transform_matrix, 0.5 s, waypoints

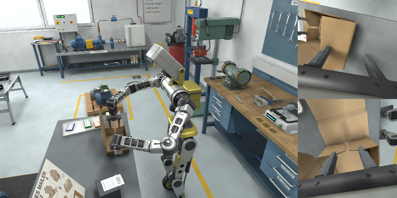R 489 -109 84, 1 0 -100, -100 2 -1, 55. L 493 182 100, -1 -62 -79, 1 79 -62, 86. Base. Camera 517 1270 1007, -19 -87 -46, -97 23 -3
right matrix: -0.017 -1.000 0.011 0.489 -1.000 0.017 0.000 -0.109 0.000 -0.011 -1.000 0.084; gripper: 0.055
left matrix: -1.000 0.009 -0.008 0.493 0.012 0.788 -0.615 0.182 0.001 -0.615 -0.788 0.100; gripper: 0.086
base: 0.000 0.000 0.000

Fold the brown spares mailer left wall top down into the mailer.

right matrix: -0.010 -1.000 -0.004 0.489 -1.000 0.010 0.003 -0.110 -0.003 0.004 -1.000 0.073; gripper: 0.057
left matrix: -1.000 0.007 -0.012 0.493 0.013 0.791 -0.612 0.115 0.005 -0.612 -0.791 0.086; gripper: 0.057
